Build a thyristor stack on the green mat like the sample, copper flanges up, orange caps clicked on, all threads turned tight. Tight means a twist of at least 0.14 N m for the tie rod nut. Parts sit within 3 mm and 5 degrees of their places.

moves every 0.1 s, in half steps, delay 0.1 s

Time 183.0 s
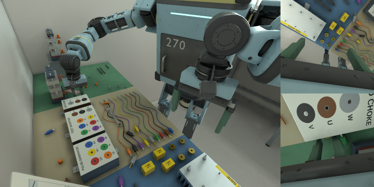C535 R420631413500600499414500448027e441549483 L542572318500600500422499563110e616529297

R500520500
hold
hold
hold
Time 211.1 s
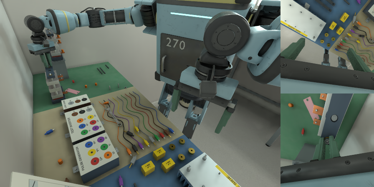C535 R377593436499600499443499418012e438536483 L542572318500600500422499563110e616529297

R500500500500606500500
R500500500500606500500
R500500500500606500500
R500500500500606500500
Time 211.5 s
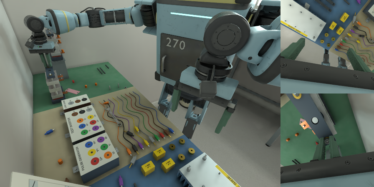C535 R377593435499600499401499484012e438536483 L542572318500600500422499563110e616529297

R500500500500608500500
R502500500500608500500
R502500500500606500500
R502500500500606500500e500494502
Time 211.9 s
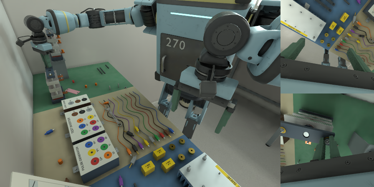C535 R377593435500600499421500561012e438537483 L541572318500600500422499563110e616529297

R502500500500606500500
R502500500500606500500
R502500500500606500500
R502500500500606500500
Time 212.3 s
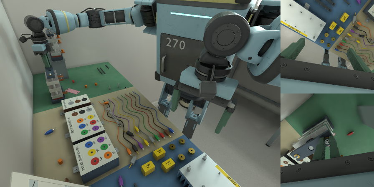C535 R377593436500600499488501599012e438537483 L541572318500600500422499563110e616529297

R502500500500606500500
R502500500500606500500
R502500500500606500500
R502500498500606500500e500496500
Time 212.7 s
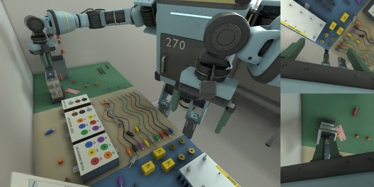C535 R377593436499600499564501577012e438538483 L541572318500600500422499563110e616529297

R502500498500606500500
R502498498500606500500
R500498498500608500500
R500498498500608500500
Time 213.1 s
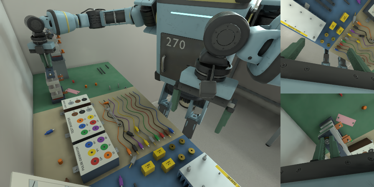C535 R377593436499600499600501507012e438537483 L541572318500600500422499563110e616529297

R500498500500606500500
R500498500500582500500
R500498500500540500500
hold
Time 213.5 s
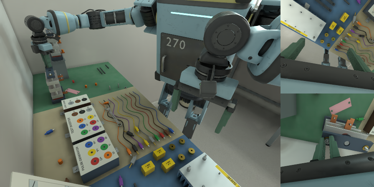C535 R377593436499600499583500444012e438538483 L542572318500600500422499563110e616529297

hold
R500498498500500500510
R500498498500500500509
hold
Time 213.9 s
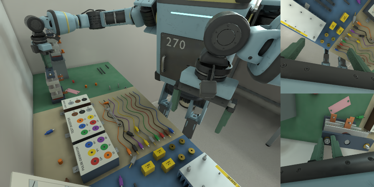C535 R377593435499600499582500443022e438539483 L542572318499600500422499563110e616529297

hold
R500502502500492500500
R500502502500454500500
R500500500500416500500e498492502
